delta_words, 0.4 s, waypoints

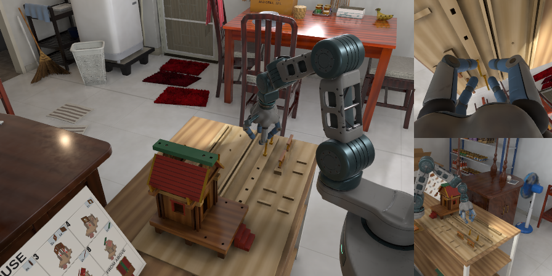R 192 723 1058, -2 97 23, 1 -23 97, 40, tips 0 -29 157, 29 0 158, 0 30 158, -29 0 157. Base. Camera 870, -1 57 82, 100 2 0

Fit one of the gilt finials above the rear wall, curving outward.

R right 27 down 39 away 29 tipaway 7 cw 22 tipright 3 close 1t500500500i500500499m500500500r500500500 B500500500
